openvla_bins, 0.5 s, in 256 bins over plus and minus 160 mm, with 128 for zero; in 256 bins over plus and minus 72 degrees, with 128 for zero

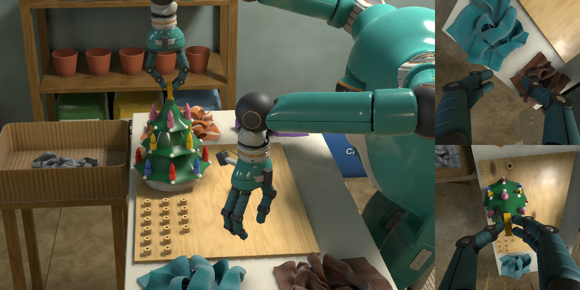R -121 -156 1728, 4 88 48, 100 -6 2, 12, tips 0 -14 145, 12 15 146, -12 15 146. L 62 149 1321, -2 88 47, 69 -33 65, 46, tips 0 32 145, 12 -32 146, -12 -31 146. Base. Camera 1714, 1 -88 -47

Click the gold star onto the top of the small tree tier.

145 68 143 128 128 128 109 128 111 128 128 143 128 128 142 128 128 128 128 128 128 128 94 128 128 128 128 128 128 128 128 128 128 128 128
